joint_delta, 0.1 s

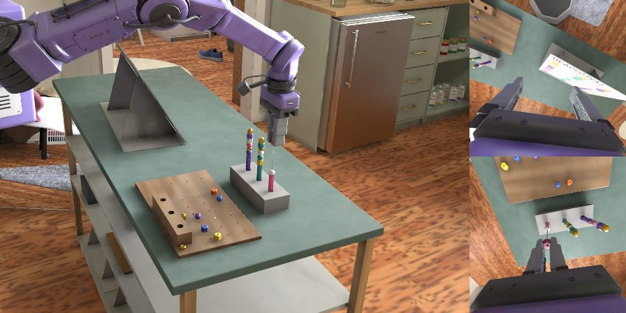R joints 126 34 16 69 -17 -72 33, 622 -415 185, 0 1 -100, 23 97 1, 14. L joints 148 -1 36 73 9 -95 63, 562 43 402, 0 0 -100, 0 100 0, 94. Torso joints 802. Base. Camera -214 -1241 721, 58 68 -45, 77 -64 4

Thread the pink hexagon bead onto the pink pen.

R495501500499498504498497 L500500500500500499500500 B500500500
